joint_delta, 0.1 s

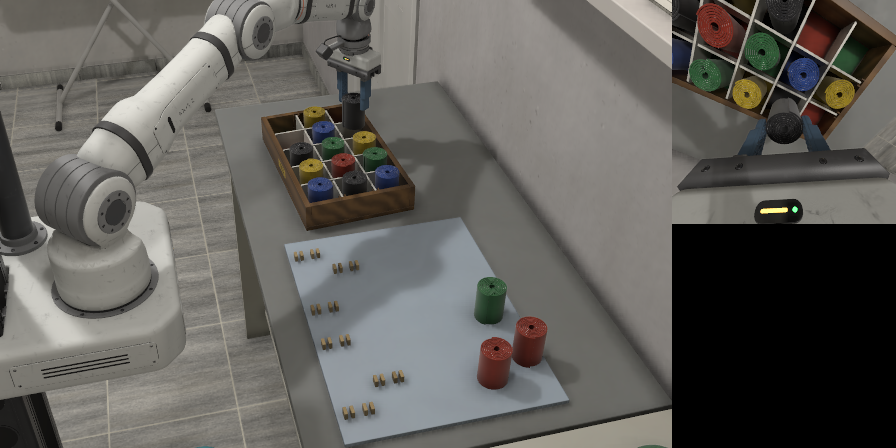R joints -43 66 43 0 71 8, 603 509 910, 0 0 -100, -58 82 0, 49. Torso joints 521. Base. Camera 178 -1071 1804, 19 78 -60, 97 -24 -1

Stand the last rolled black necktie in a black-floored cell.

R500514505500482500497
